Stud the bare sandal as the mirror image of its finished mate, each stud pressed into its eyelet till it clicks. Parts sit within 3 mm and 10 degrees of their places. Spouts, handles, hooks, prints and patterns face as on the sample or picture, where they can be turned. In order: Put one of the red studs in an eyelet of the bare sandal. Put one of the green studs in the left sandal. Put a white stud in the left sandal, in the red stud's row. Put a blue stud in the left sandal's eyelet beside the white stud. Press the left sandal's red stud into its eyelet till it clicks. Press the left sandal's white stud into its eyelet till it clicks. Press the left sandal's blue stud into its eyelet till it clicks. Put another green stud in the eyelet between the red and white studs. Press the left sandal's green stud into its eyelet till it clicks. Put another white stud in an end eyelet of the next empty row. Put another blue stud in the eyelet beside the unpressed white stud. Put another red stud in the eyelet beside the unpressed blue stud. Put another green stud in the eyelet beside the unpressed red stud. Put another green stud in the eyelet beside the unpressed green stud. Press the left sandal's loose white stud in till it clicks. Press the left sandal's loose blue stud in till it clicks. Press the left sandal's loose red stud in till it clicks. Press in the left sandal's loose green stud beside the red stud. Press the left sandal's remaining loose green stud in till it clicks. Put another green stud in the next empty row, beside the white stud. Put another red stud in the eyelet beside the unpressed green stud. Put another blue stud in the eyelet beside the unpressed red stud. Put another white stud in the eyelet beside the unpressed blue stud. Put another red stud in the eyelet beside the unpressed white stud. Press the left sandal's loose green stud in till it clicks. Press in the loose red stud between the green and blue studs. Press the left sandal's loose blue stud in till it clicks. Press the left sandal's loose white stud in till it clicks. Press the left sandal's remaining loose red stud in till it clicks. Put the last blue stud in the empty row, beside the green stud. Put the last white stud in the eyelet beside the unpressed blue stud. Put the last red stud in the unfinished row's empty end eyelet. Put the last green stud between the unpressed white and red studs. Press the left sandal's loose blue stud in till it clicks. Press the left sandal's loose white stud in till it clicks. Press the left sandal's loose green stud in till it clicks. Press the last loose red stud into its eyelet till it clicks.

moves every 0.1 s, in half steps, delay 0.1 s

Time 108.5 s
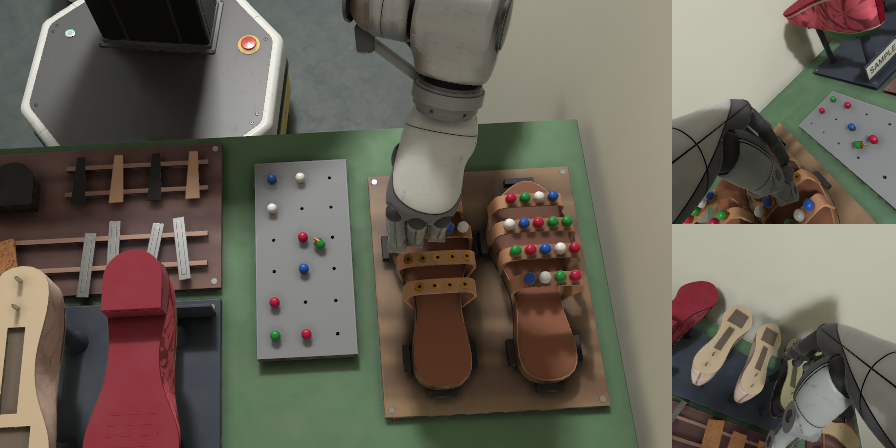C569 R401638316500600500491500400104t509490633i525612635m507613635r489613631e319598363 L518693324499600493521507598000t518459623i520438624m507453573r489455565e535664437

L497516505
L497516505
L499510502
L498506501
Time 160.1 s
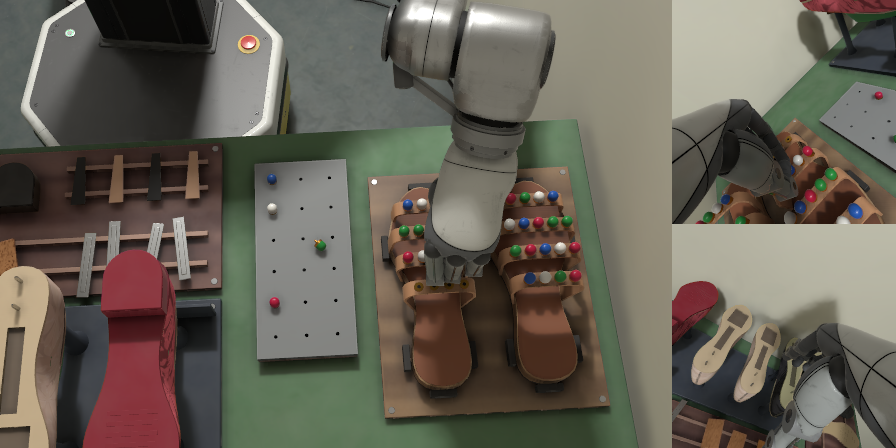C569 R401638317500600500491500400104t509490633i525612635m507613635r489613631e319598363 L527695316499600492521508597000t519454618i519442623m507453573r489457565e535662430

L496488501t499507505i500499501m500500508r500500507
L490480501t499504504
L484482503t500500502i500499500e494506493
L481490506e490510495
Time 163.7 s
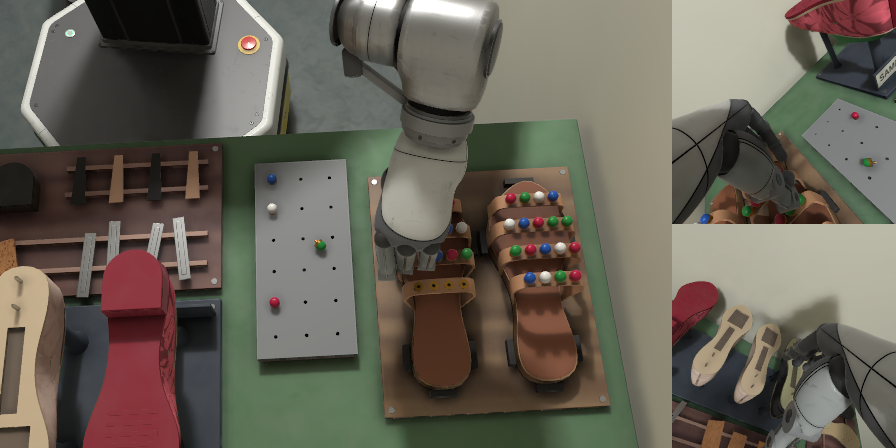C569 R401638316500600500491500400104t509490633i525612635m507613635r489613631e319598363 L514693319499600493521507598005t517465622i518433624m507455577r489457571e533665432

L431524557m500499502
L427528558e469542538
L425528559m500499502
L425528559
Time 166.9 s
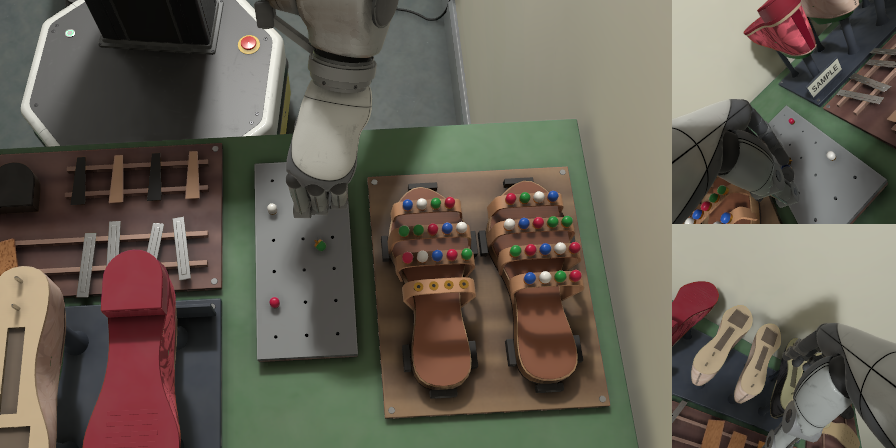C569 R401638316500600500491500400104t509490633i525612635m507613635r489613631e319598363 L496698335499600493521507598000t518460623i519440624m507453573r489456565e527675444

L581458443
L581460443e521462450
L581464441
L581470441
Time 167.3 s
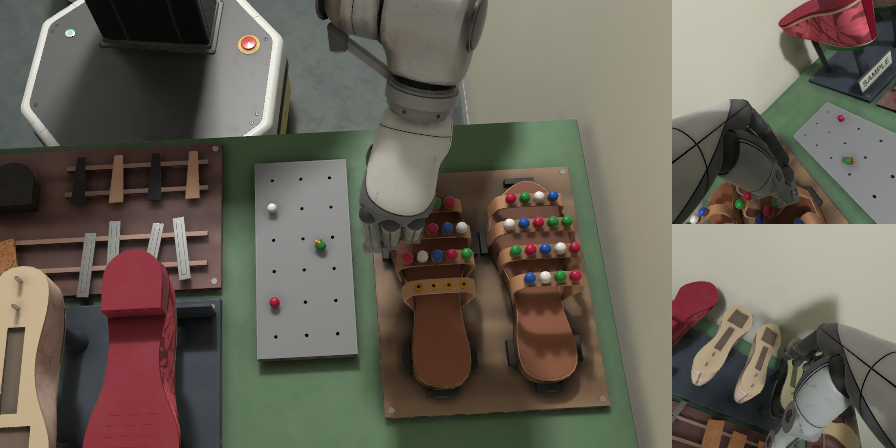C569 R401638316500600500491500400104t509490633i525612635m507613635r489613631e319598363 L514690322498600493521507598000t518460623i519440624m507453573r489456565e534665435

L581476443
L566490456
L549500467
L526504482
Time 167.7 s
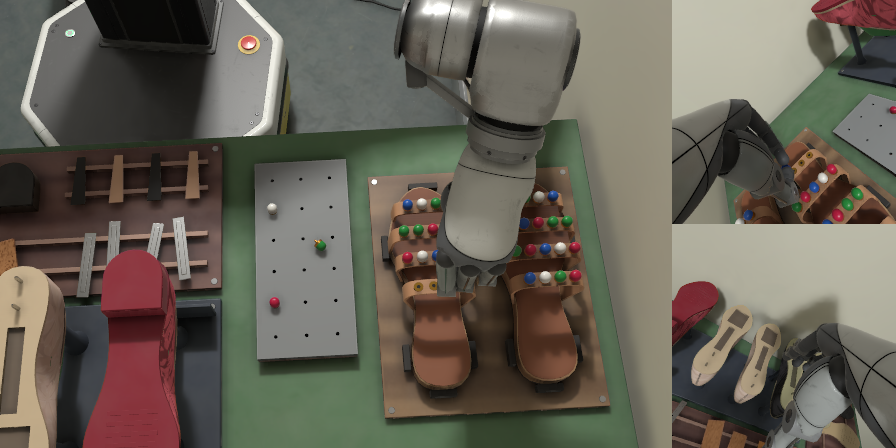C569 R401638316500600500491500400104t509490633i525612635m507613635r489613631e319598363 L530687310498600493521507598000t518460623i519440624m507453573r489456565e536657424

L508502493
hold
hold
L499508504
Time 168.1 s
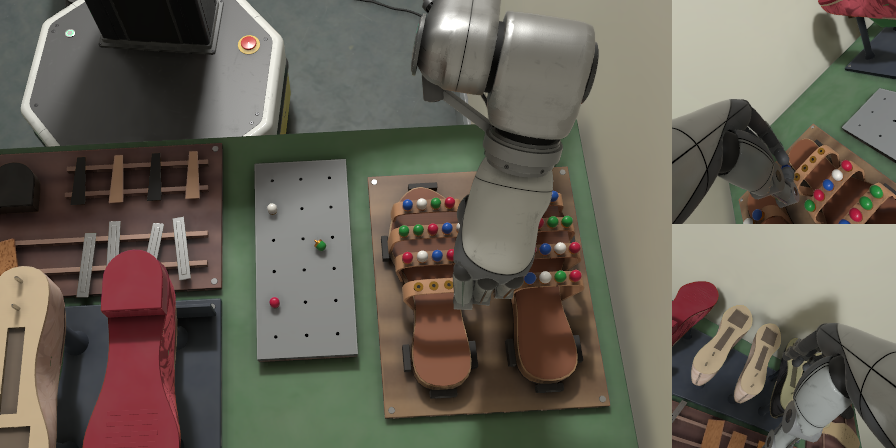C569 R401638316500600500491500400104t509490633i525612635m507613635r489613631e319598363 L532688308499600493521507598000t518460623i519440624m507453573r489456565e536656422

L499516504
L497516503
L497510503
L499506502
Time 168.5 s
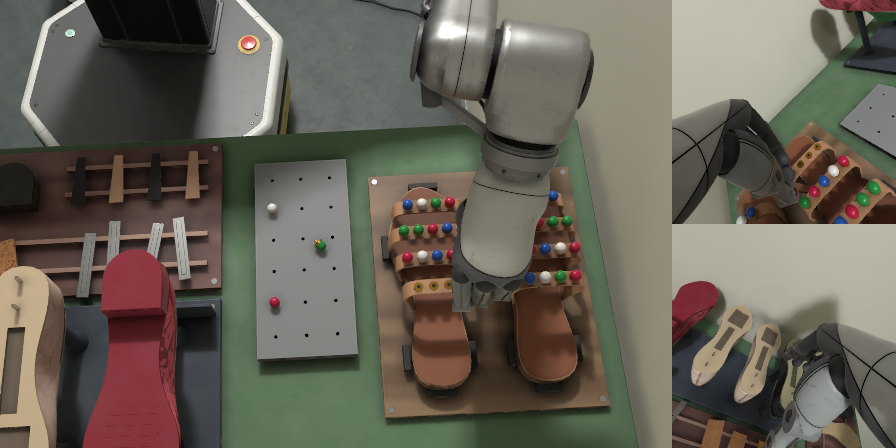C569 R401638316500600500491500400104t509490633i525612635m507613635r489613631e319598363 L532691308499600493521507598000t518460623i519440624m507453573r489456565e535657423

L499504502
hold
hold
hold
Lt500498499i501502499
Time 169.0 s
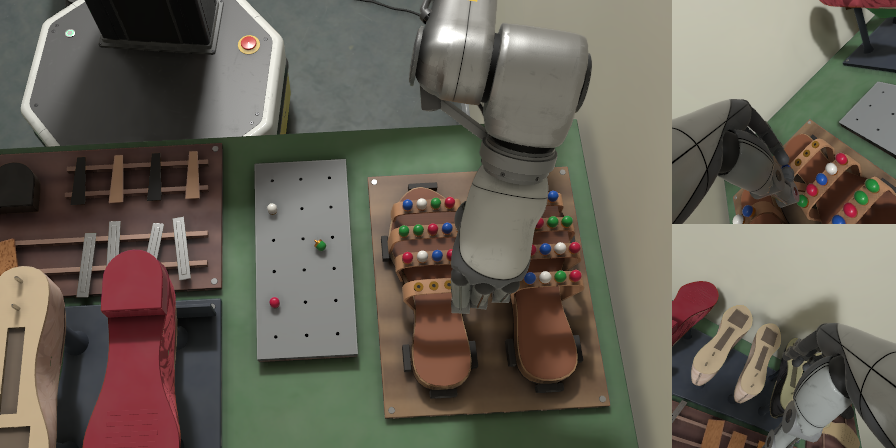C569 R401638316500600500491500400104t509490633i525612635m507613635r489613631e319598363 L532692308499600493521507598000t518460623i519439624m507453573r489456565e535658423

L499498502t500501500i500501500
Li500499500
Lt500501500
Lt500502500i500498500
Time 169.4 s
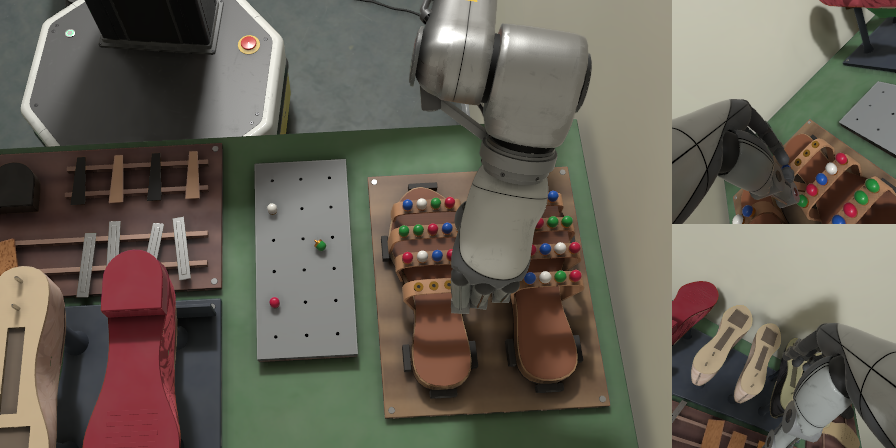C569 R401638316500600500491500400104t509490633i525612635m507613635r489613631e319598363 L532692308499600493521507598000t518461623i519439625m507453573r489456565e535658423

hold
L497494503t499503500i499497500
L497486503t499505500i499494500m500500502r500500502
L492482507i499495499r500501504
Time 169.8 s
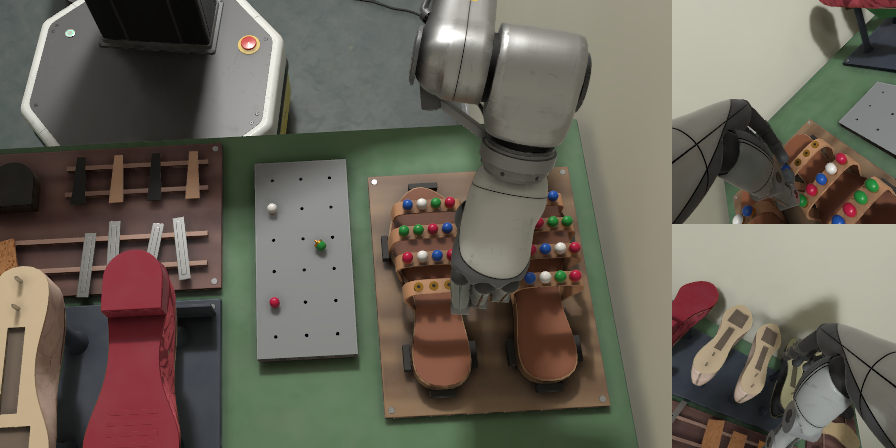C569 R401638316500600500491500400104t509490633i525612635m507613635r489613631e319598363 L532692309499600493521507598002t517463623i519436625m507453573r489456565e535658423

L477484513m500499504r500501505
L459492524t500501499m500499504
L441502534m500500502r500500503
L428512539m500500502
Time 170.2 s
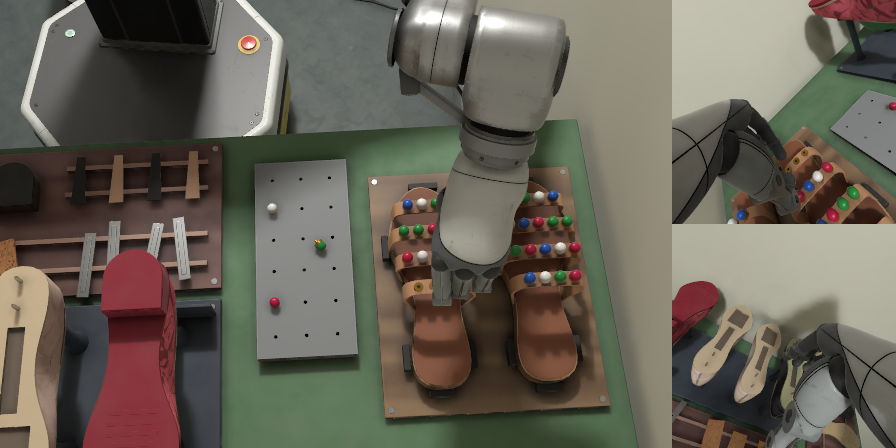C569 R401638316500600500491500400104t509490633i525612635m507613635r489613631e319598363 L526690312499600493521507598008t517467622i518432624m507452578r489457570e536659425

L421516544i500501500m500500502
L420520546
L418524547
L418526547
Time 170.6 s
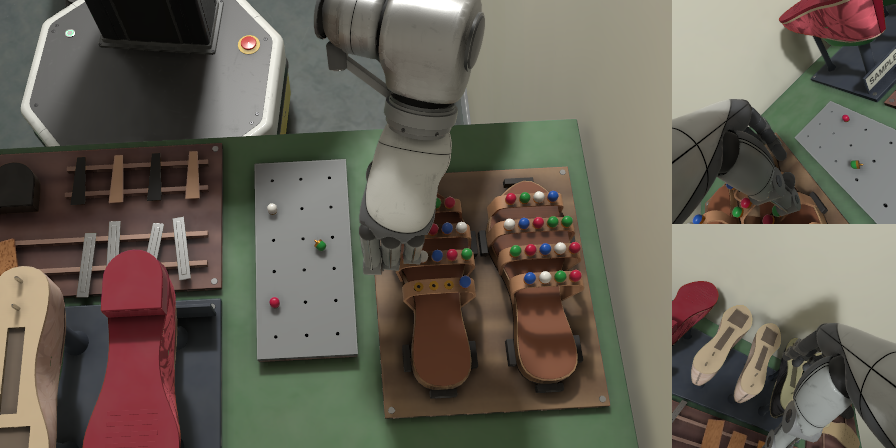C569 R401638316500600500491500400104t509490633i525612635m507613635r489613631e319598363 L510694321499600493520507598008t517467622i518432624m507453579r489456571e533666432

L419526544e465544523
L421528544
L421528544
L431528541
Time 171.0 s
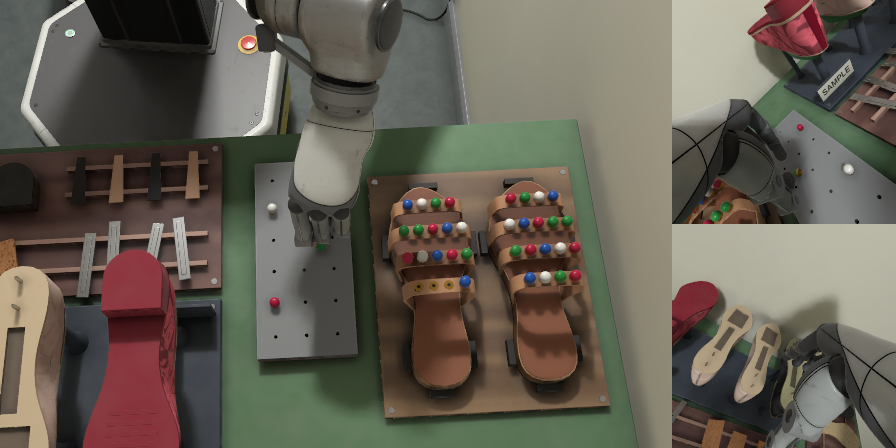C569 R401638316500600500491500400104t509490633i525612635m507613635r489613631e319598363 L493700330499600493520507598008t517467622i518432624m507453580r489456571e526675438

L444524531
L464518521
L482508511
L493502504
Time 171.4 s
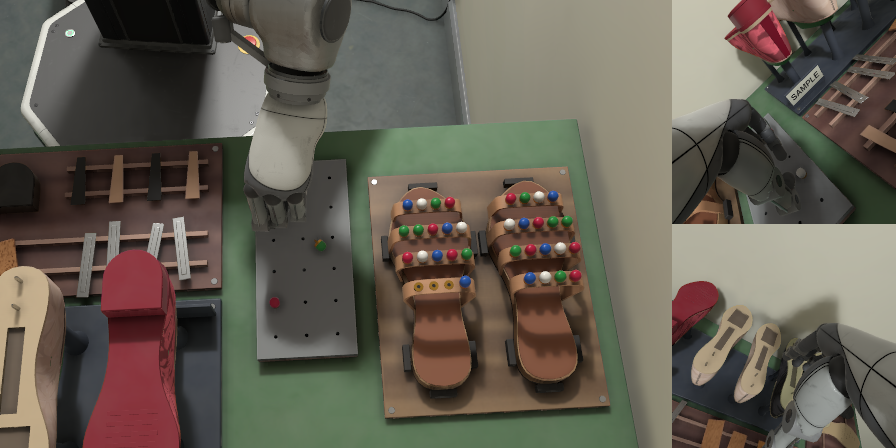C569 R401638316500600500491500400104t509490633i525612635m507613635r489613631e319598363 L482705336499600493521507598008t517467622i518432624m507453580r489456571e520681443

hold
hold
hold
L493510504
L489522505t500499500i500502500
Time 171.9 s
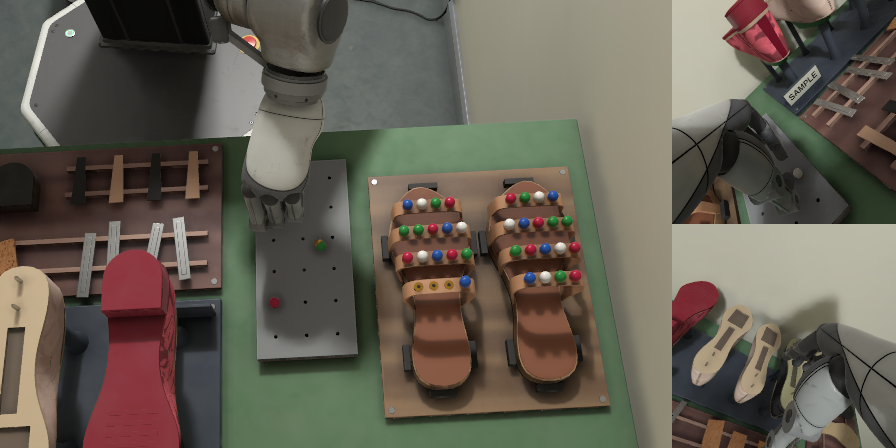C569 R401638316500600500491500400104t509490633i525612635m507613635r489613631e319598363 L482705336499600493521507598008t517467622i518432624m507453580r489456571e519681443

L491524505t501496500i501505500
L496516501
L499508502t501496500i501505500
Lt500496500i500505500
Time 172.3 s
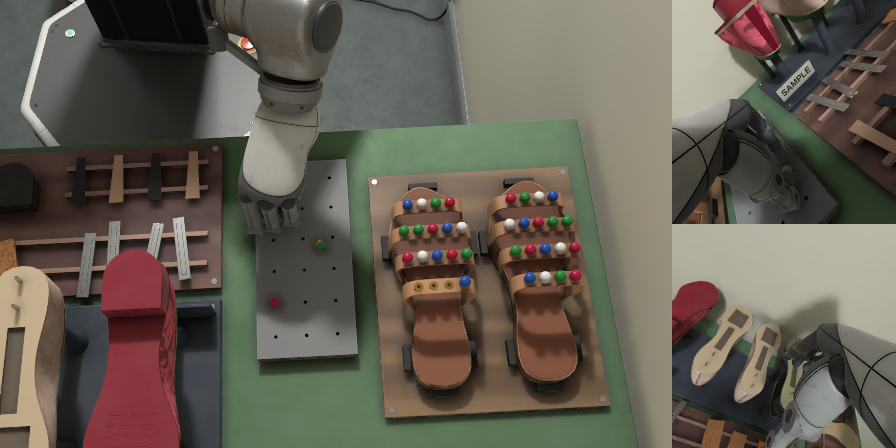C569 R401638316500600500491500400104t509490633i525612635m507613635r489613631e319598363 L481710336499600493521507598003t517464622i519436624m507453580r489456571e517683444

L499498502t500496500i500505500
Lt500496501i500505500
Lt500499499i500502498
Lt500496498i501505497m500500498r500500497
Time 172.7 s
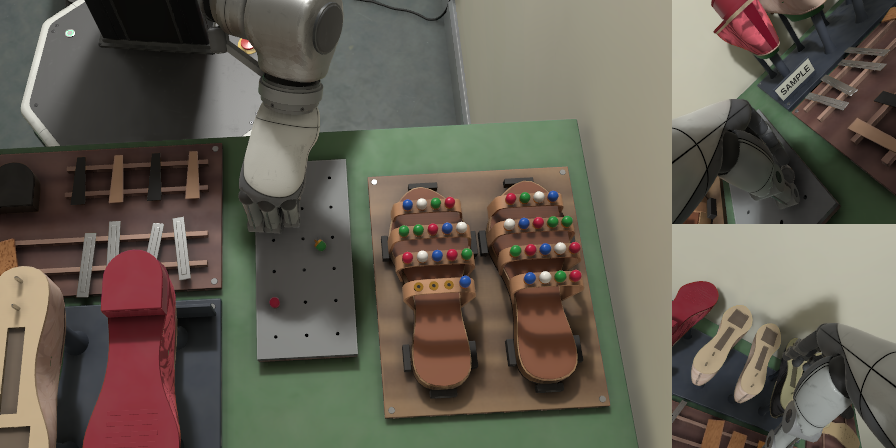C569 R401638317500600500491500400104t509490633i525612635m507613635r489613631e319598363 L481710337499600493521507598000t518461623i519440625m507453580r489456571e517683444

Lm500500496
L499488502t501495498r500500497
L501478502m500500497r500500497
L511472495t500496499i500503499m500500497r500500497
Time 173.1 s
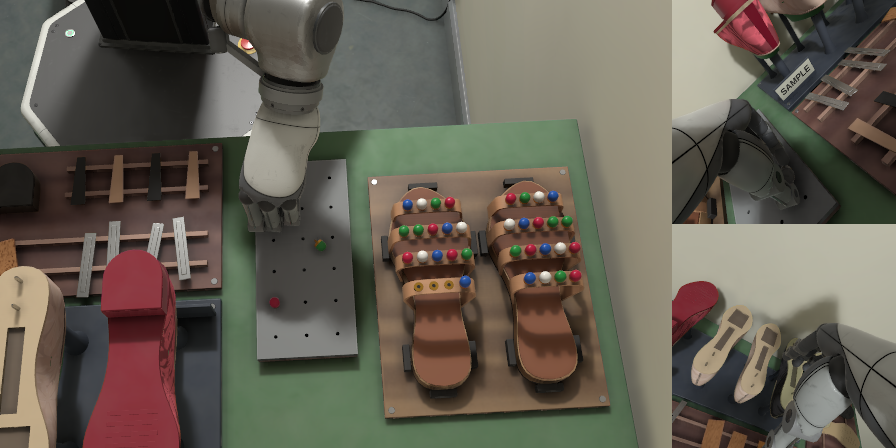C569 R401638316500600500491500400104t509490633i525612635m507613635r489613631e319598363 L481710337499600493521507598000t518461622i519440624m507452576r489456569e517683444

L523468485r500499497
L539464476
L554460470
L564458463
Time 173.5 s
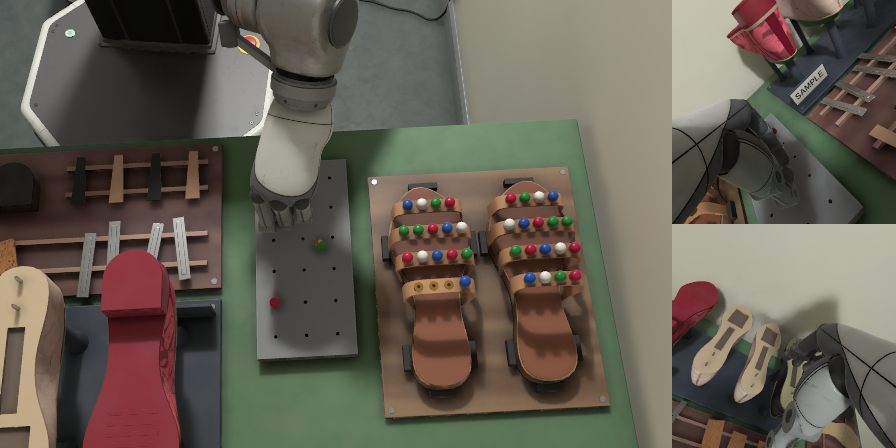C569 R401638316500600500491500400104t509490633i525612635m507613635r489613631e319598363 L486703333499600493521507598000t518461622i519440624m507452574r489456565e522679441

L569456459
L573456458
L575456457
L575460457
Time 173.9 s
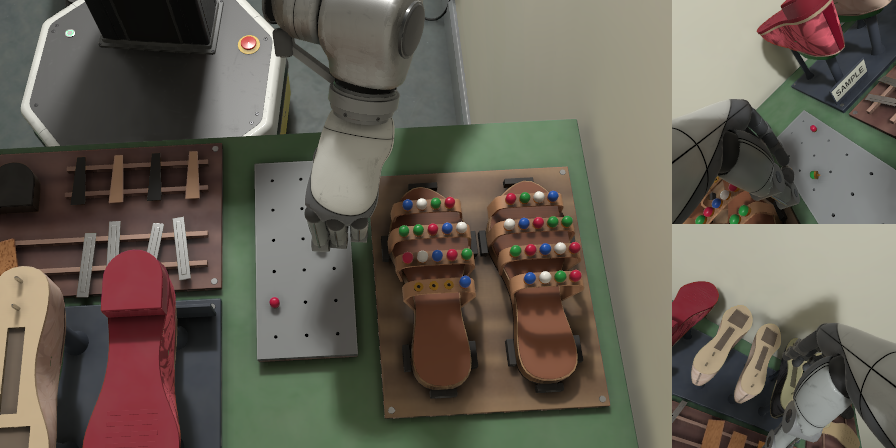C569 R401638316500600500491500400104t509490633i525612635m507613635r489613631e319598363 L501695324499600493521507598000t518461622i519440624m507452573r489455565e529670434

L575464457
L577470457
L575476457e507472460
L560488464
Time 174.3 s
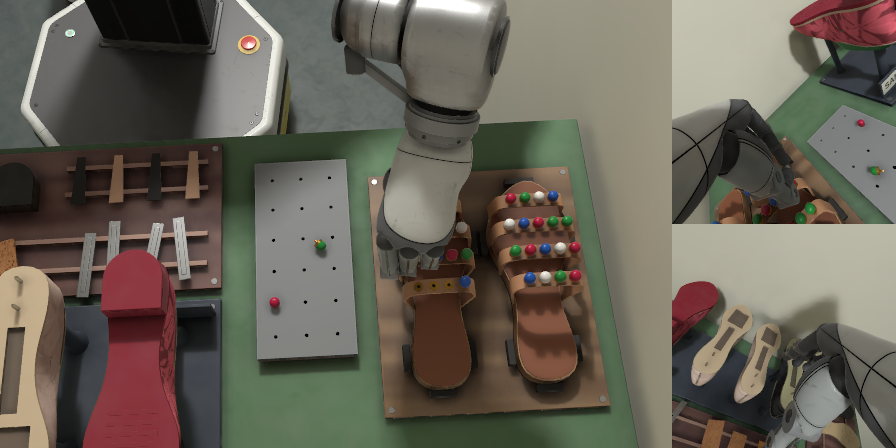C569 R401638316500600500491500400104t509490633i525612635m507613635r489613631e319598363 L518688315498600493521507598000t518461622i519440624m507452573r489455565e535661427

L545498475
L525502486
L508502498
hold
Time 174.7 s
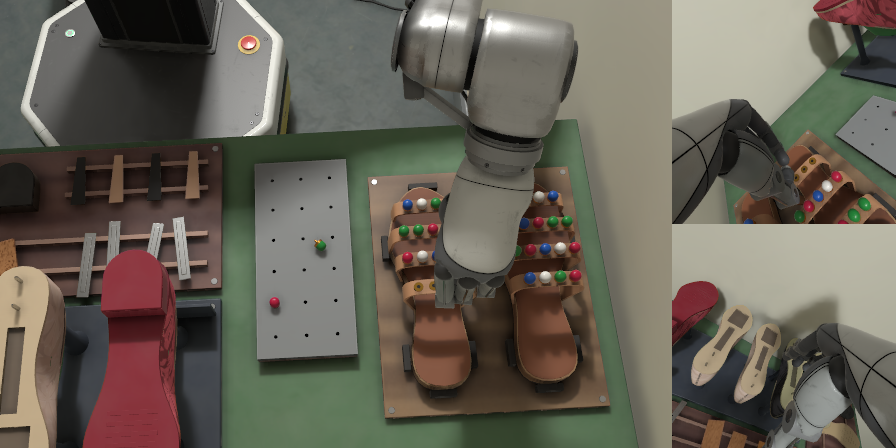C569 R401638316500600500491500400104t509490633i525612635m507613635r489613631e319598363 L528687308498600493521507598000t518461622i519440624m507452573r489455565e535657422

hold
hold
L499508502
L497518503
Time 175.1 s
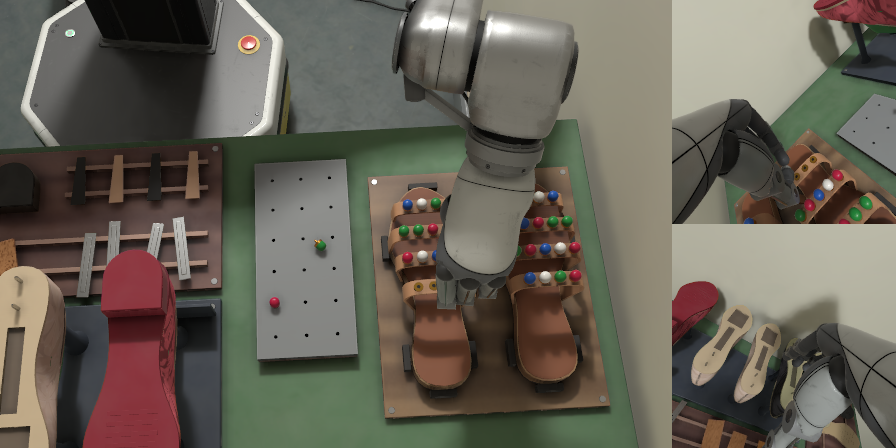C569 R401638316500600500491500400104t509490633i525612635m507613635r489613631e319598363 L528687308499600493521507598000t518461622i519440624m507452573r489455565e535658422

L497518503
L499510502
L499506502
L499504502
